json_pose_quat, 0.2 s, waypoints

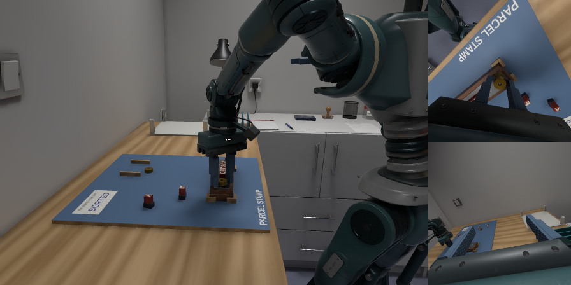R 400 -2 318, 49 87 -7, 87 -49 -4, 110. L 155 455 57, 0 0 -100, -5 100 0, 32. Base. Camera -451 830 363, 83 -48 -29, -50 -87 1
{"right": {"position": [0.400, -0.002, 0.318], "rotation": [0.356, -0.639, -0.355, -0.582], "gripper": 0.110}, "left": {"position": [0.155, 0.455, 0.057], "rotation": [0.001, -0.027, 1.000, 0.000], "gripper": 0.032}, "base": [0.000, 0.000, 0.000]}

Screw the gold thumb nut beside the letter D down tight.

{"left": {"rotation": [0.001, -0.178, 0.984, 0.000]}}
